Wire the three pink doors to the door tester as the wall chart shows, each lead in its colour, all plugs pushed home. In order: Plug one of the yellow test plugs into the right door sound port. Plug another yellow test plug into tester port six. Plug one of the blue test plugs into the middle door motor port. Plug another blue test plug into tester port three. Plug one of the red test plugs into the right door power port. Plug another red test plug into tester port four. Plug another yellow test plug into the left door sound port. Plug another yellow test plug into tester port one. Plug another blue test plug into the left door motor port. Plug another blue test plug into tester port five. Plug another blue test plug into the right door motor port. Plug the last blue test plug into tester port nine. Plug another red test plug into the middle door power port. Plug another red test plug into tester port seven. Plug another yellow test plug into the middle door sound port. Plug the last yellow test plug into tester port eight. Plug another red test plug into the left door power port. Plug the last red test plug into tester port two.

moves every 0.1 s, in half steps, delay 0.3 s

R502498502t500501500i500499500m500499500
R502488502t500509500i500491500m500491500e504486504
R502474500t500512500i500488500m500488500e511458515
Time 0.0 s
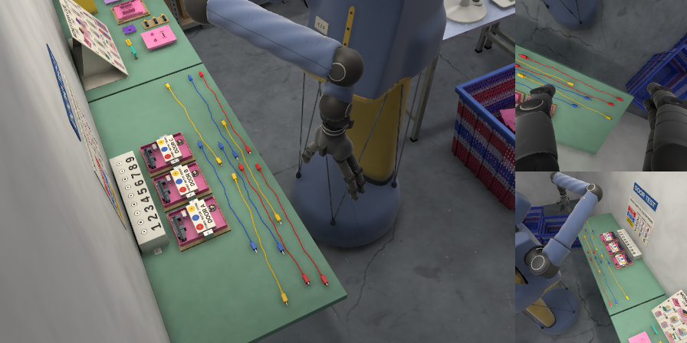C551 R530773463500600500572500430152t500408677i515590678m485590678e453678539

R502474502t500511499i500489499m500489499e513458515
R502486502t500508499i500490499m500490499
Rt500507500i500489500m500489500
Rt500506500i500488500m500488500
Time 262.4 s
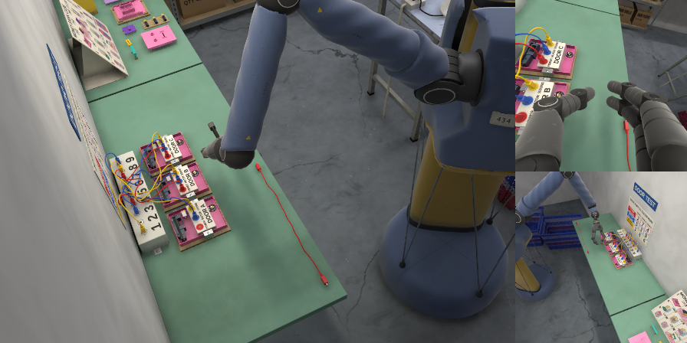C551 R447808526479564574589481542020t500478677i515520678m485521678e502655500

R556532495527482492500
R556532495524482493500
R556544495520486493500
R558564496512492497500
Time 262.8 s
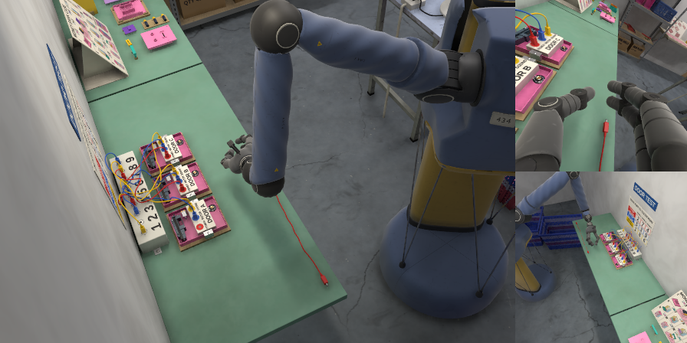C551 R460814525470548582580465549020t500478677i515520678m485521678e499667479

R548574497e479588445
R526560500e498562442
R510538501e507536450
R506514500e505514476
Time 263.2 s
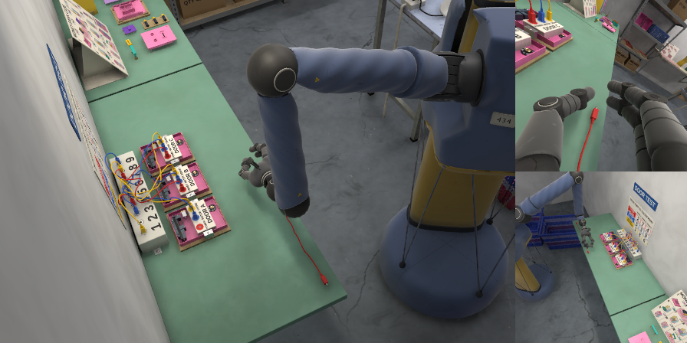C551 R471827524465540585575458551020t500478677i515520678m485521678e495685465

hold
R502498502
hold
R504502502t500502499m500499499
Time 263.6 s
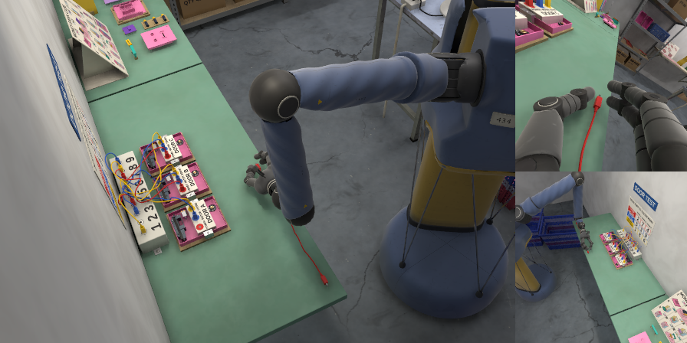C551 R472832524465540585575458551020t500478677i515520678m485521678e496689458

R510510507498496498500t500506498i500497499m500496499
R511518511498492498500t500502499i500500501m500499500
R508520508t500505498i500497499m500496499
R504518504t500508497i500493498m500493498
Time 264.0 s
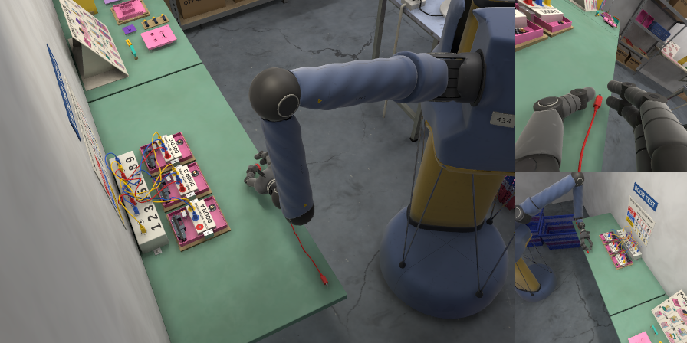C551 R473834524464541584574458552017t500480676i515520678m485519677e496690458

R502514500t500499501i500499500m500499500
R502510500t500501500i500498500m500499500
R502506500t500493503i500503502m500504502
R502502502t500496502
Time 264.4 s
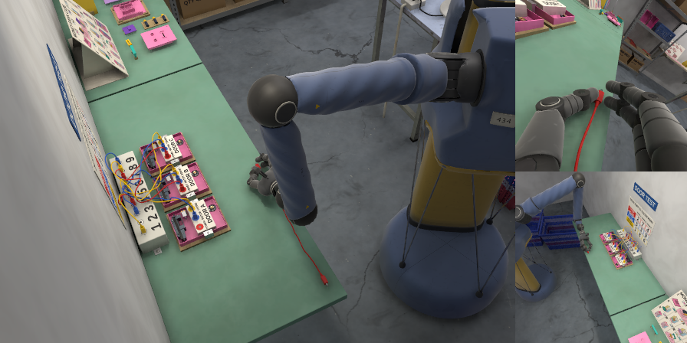C551 R473838525463541583573457554006t500486674i515515676m485515676e494695457

R502500502t500495502m500502501
Rt500495502i500501500
Rt500494502
Rt500493503
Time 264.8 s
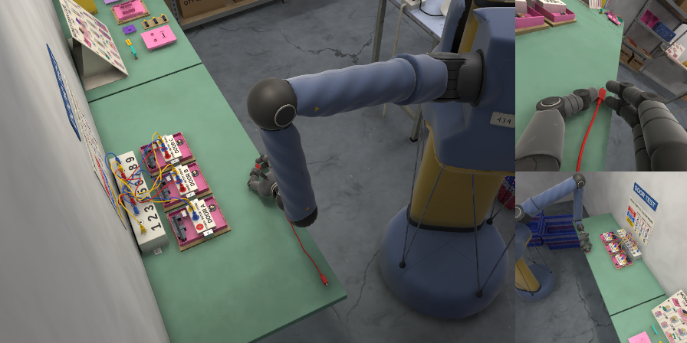C551 R474839525463541583573458554011t500484675i515517678m485518678e494696457

Rt500498501i500509500m500485494
Rt500504501
Rt500521490m500485494
Rt500521489m500485493
hold
Rt500514492m500481492
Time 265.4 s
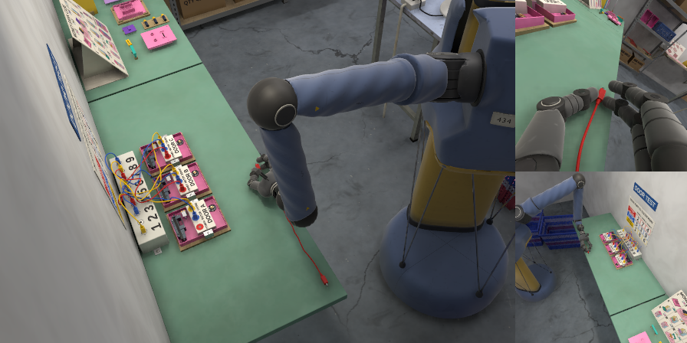C551 R473839525462541583573458554011t500485676i515525678m485512676e494696457

Rt500512493m500480491
R502498502
Rt500512494
Rt500511494
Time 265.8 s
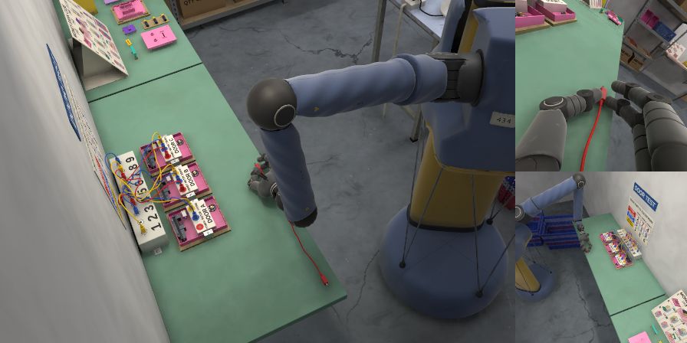C551 R473839525463541583573458554008t500491673i515527678m485516677e494696457

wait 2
R500478500498502500500
R496458496494504500500e509450523
R492450492486510503500e518428527
R491452489482516507500e518422539
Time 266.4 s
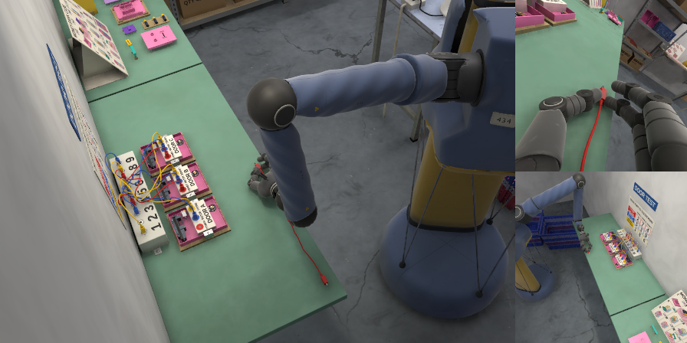C551 R473839525463541583573457554008t500490672i515527678m485516677e494694458

R491456487478518507500e512422559
R489460487476518507500
R485462485473520508500
R483464483473522508500
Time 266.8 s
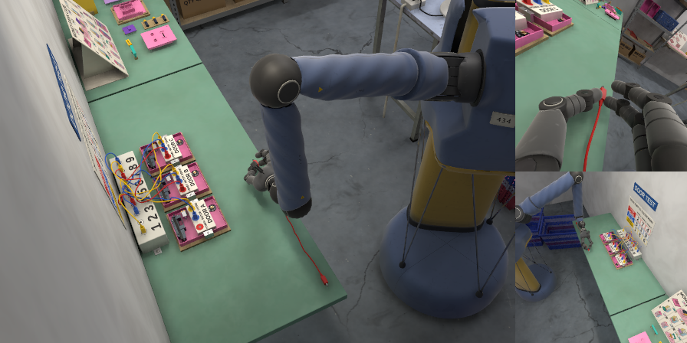C551 R471830523469550581578465551008t500490672i515527678m485515677e498676467

R481466481473522508500
R481466479471524510500
R479466475467524510500
R478466473465526510500
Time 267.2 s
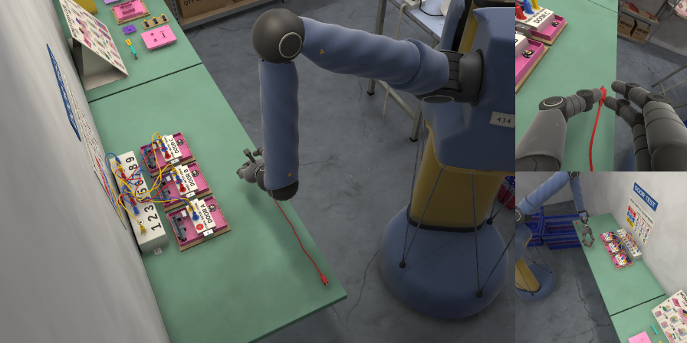C551 R468822519477563574587480544008t500490672i515527678m485515677e501661485

R476468470465528512500
R472470468463528512500
R470472466461528512500
R468472464459530512500e512484607
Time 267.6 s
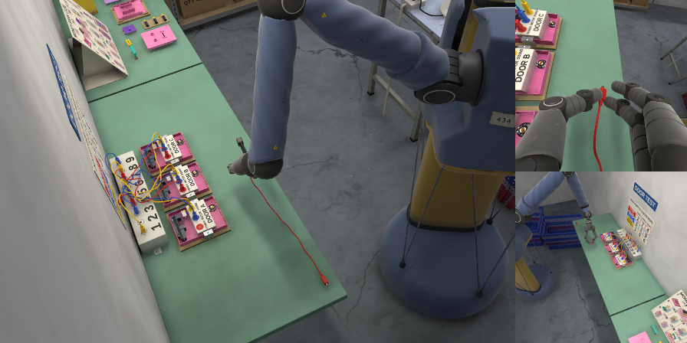C551 R463816512485578560595496530008t500490672i515527678m485515677e505650506

R468474460457532513500e509494609
R468476458457534513500e507506613
R467482456455534513500e505516615
R465484454453534515500
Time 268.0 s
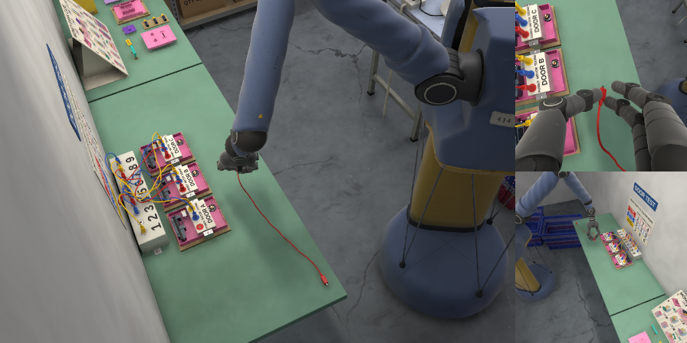C551 R456811504488592538599510507008t500490672i515527678m485515677e509645530

R467486454453534515500
R467490452453534515500
R465496450453534515500
R465500450453534515500
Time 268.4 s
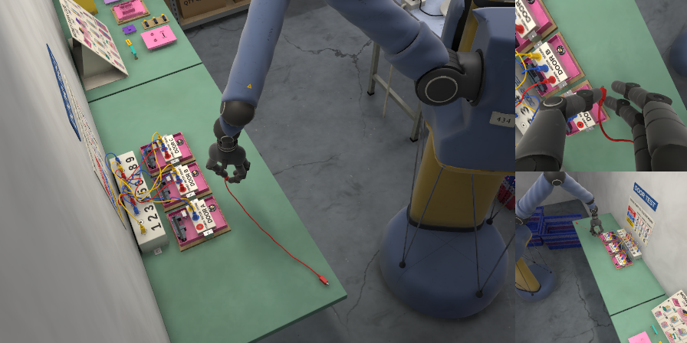C551 R448808493485598510596517476008t500490672i515527678m485516677e511648554

R461506446455534515500
R458514439459530514500
R454534437471520510500
R451554441486508505500
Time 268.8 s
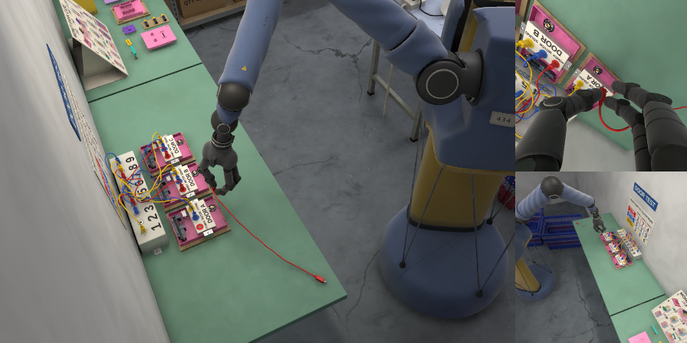C551 R441807483475596485586514451008t500490672i515527678m485516677e510656569

R462560458
R481552479500500502500
R496530496
R502508502
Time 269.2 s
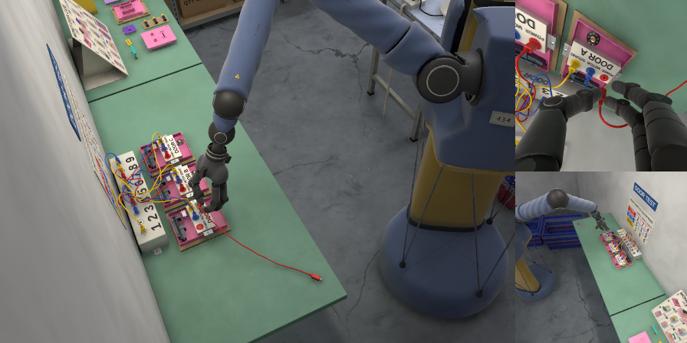C551 R429816468467589470576507436008t500490672i515527678m485516677e499673571

hold
hold
hold
Ri500490499
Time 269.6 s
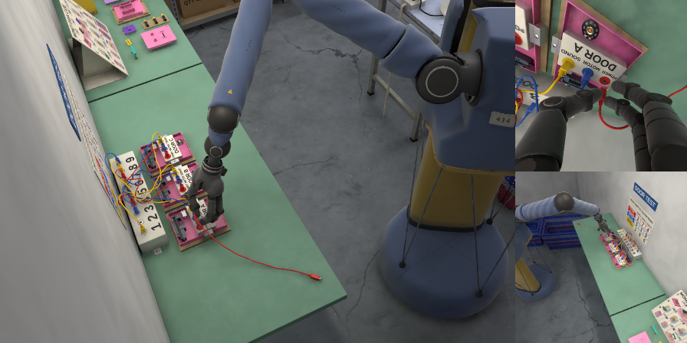C551 R427822467466589470576507435008t500490672i515527678m485516677e497676570

Ri500485495
Ri500485495
Ri500485494
Ri500487494
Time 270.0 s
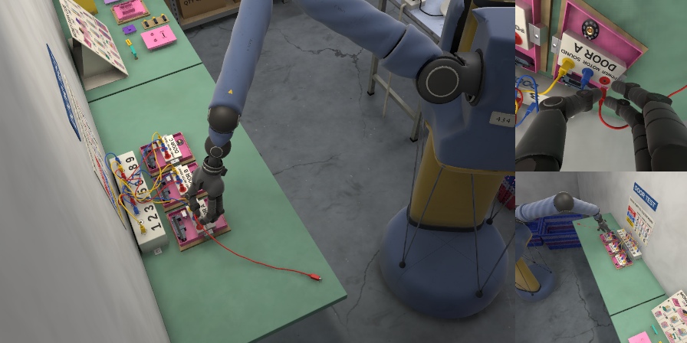C551 R427822467466589470576508436007t500490672i515525678m485516677e497676569

Ri500488495
Ri500490496
hold
hold
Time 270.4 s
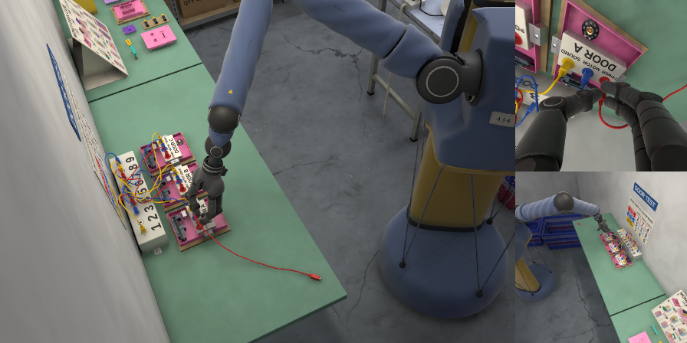C551 R427822467466589470576508436000t500490672i515505671m485515677e497676569

R506504500
R510510501
R508510500
R504506500
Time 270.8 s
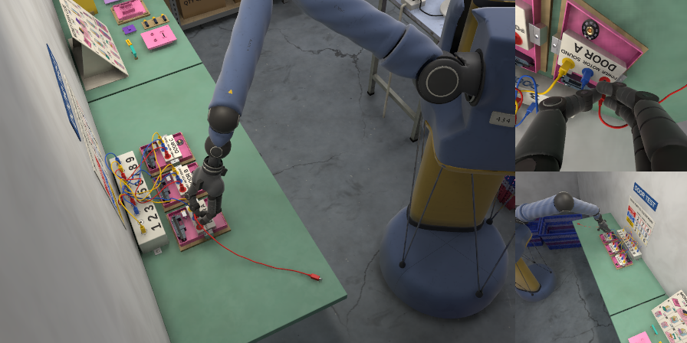C551 R427822467466589470576508436000t500490673i515501670m485515677e496676569

R500504498
R500504498
R498504500
R498504500
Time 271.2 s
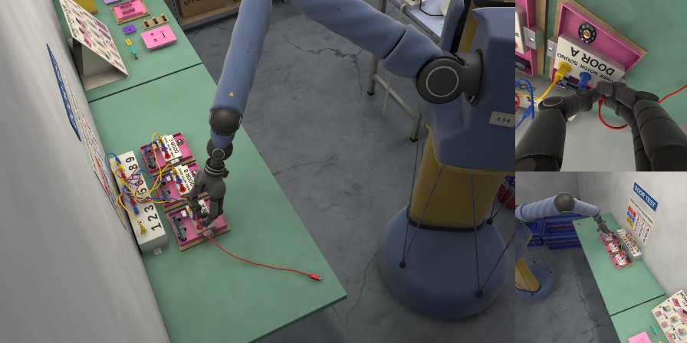C551 R428825467466589470576508436000t500490673i515501670m485515677e495677569

R500504500
R502506500498500500500
hold
hold
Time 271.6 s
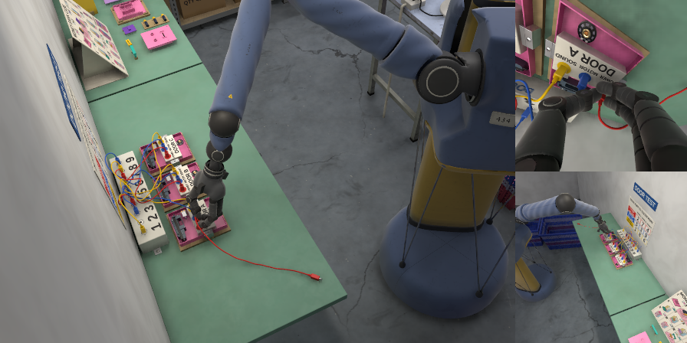C551 R427826466466589470576508436000t500490672i515501670m485515677e495678568

hold
R502496500
R502492500
R502488500
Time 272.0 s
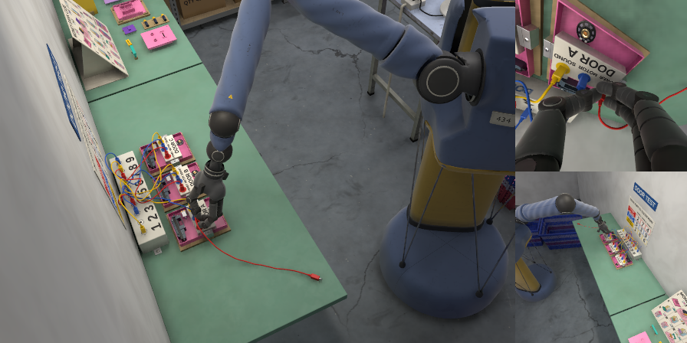C551 R427826466466589469576507435000t500490672i515501670m485515676e495679568

R502484500
R502484500
R502486500
R502486500
